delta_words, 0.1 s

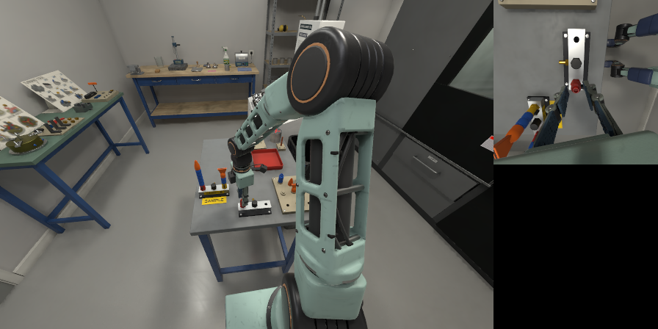R -17 588 441, 1 100 0, 38 0 -92, 36. Base. Camera 663, 0 67 75, 100 0 0

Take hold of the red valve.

R down 2 near 1 tipnear 1 ccw 29 B500500500
